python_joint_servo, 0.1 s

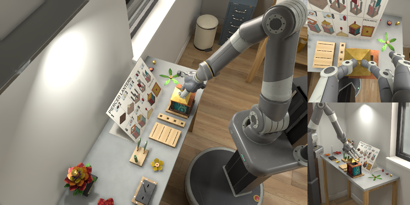R joints 93 18 31 143 8 -3 52, 292 -374 1077, 31 -30 -90, -57 -82 8, 8, tips 0 -17 175, 30 95 176, 0 15 178, -30 94 176. Torso joints 930. Base. Camera 589 357 2154, -10 -54 -84, -97 22 -3
arm.servo_j([1.621, 0.319, 0.543, 2.488, 0.141, -0.051, 0.904])
arm.gripper.move(0.008)
arm.move_thumb(0.000, -0.017, 0.175)
arm.move_index(0.030, 0.095, 0.176)
arm.move_middle(0.000, 0.015, 0.178)
arm.move_ring(-0.030, 0.094, 0.176)
torso.move(0.930)
base.move(0.000, 0.000, 0.000)

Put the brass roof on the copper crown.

arm.servo_j([1.630, 0.345, 0.493, 2.476, 0.145, -0.071, 0.900])
arm.gripper.move(0.000)
arm.move_thumb(0.000, 0.012, 0.160)
arm.move_middle(0.000, -0.030, 0.149)
